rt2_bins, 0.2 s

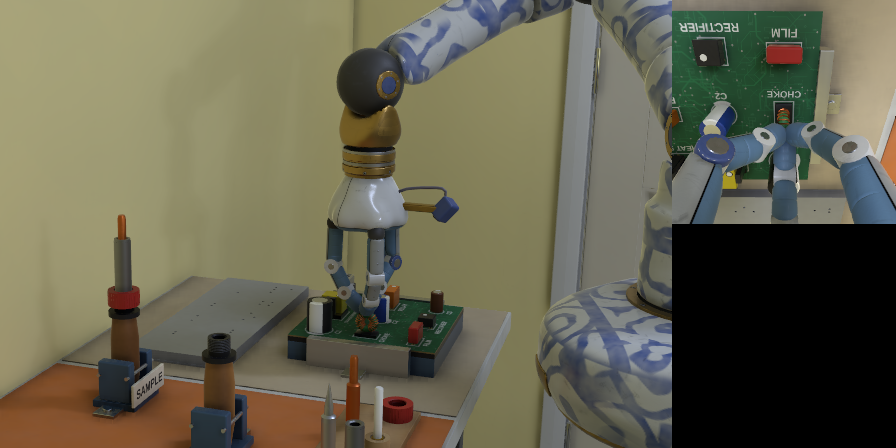R 397 -158 73, -1 0 -100, 72 70 0, 0, tips 0 -7 146, 7 5 147, -6 4 147. Base. Camera 419 1029 455, 1 -97 -24, -100 -2 2

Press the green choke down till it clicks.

0 127 128 136 127 128 126 255 128 129 128 126 127 127 129 127 128 128 128 128
